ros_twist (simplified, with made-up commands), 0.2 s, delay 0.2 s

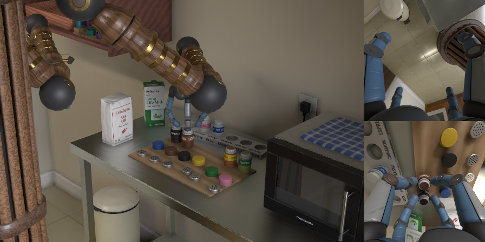R 646 -230 102, 0 0 -100, -51 86 0, 53, tips 0 -36 179, 36 0 179, 0 36 179, -37 0 179. L 440 271 162, 0 0 -100, 0 -100 0, 195, tips 0 110 179, 110 0 179, 0 -110 179, -110 0 179. Camera -1085 -1247 988, 79 47 -40, 52 -86 0

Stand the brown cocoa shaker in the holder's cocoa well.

right_twist: {linear: {x: 0.004, y: -0.001, z: -0.098}, angular: {x: 0.00, y: 0.00, z: 0.00}}
right_gripper: {position: 0.053}
right_thumb: {thumb_x: 0.000, thumb_y: 0.000, thumb_z: 0.000}
right_index: {index_x: 0.000, index_y: 0.000, index_z: 0.000}
right_middle: {middle_x: 0.000, middle_y: 0.000, middle_z: 0.000}
right_ring: {ring_x: 0.000, ring_y: 0.000, ring_z: 0.000}
left_twist: {linear: {x: 0.000, y: 0.000, z: 0.000}, angular: {x: 0.00, y: 0.00, z: 0.00}}
left_gripper: {position: 0.195}
left_thumb: {thumb_x: 0.000, thumb_y: 0.000, thumb_z: 0.000}
left_index: {index_x: 0.000, index_y: 0.000, index_z: 0.000}
left_middle: {middle_x: 0.000, middle_y: 0.000, middle_z: 0.000}
left_ring: {ring_x: 0.000, ring_y: 0.000, ring_z: 0.000}
